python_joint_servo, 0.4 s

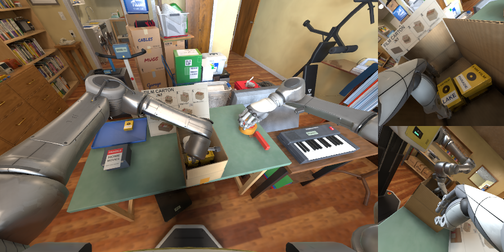R joints 53 71 -62 82 -38 77 79, 555 -275 1032, -3 30 -95, -30 91 30, 10, tips 16 37 134, 25 63 135, 6 64 135, -11 64 131. L joints 86 24 -94 108 -132 89 -59, 499 -17 892, 0 3 -100, -98 -22 0, 62, tips 10 2 134, 16 -105 135, 7 -47 80, -11 -44 71. Torso joints 766. Base. Head 0 46. Camera 137 -3 1466, 69 0 -72, 0 -100 0
right.servo_j([0.932, 1.240, -1.085, 1.438, -0.669, 1.341, 1.386])
right.gripper.move(0.010)
right.move_thumb(0.016, 0.037, 0.134)
right.move_index(0.025, 0.063, 0.135)
right.move_middle(0.006, 0.064, 0.135)
right.move_ring(-0.011, 0.064, 0.131)
left.servo_j([1.498, 0.417, -1.646, 1.892, -2.300, 1.559, -1.028])
left.gripper.move(0.062)
left.move_thumb(0.010, 0.002, 0.134)
left.move_index(0.016, -0.105, 0.135)
left.move_middle(0.007, -0.047, 0.080)
left.move_ring(-0.011, -0.044, 0.071)
torso.move(0.766)
base.move(0.000, 0.000, 0.000)
head.move(-0.001, 0.798)

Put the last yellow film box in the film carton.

right.move_middle(0.006, 0.064, 0.136)
right.move_ring(-0.011, 0.065, 0.132)
left.servo_j([1.640, 0.525, -1.501, 1.978, -2.110, 1.634, -1.092])
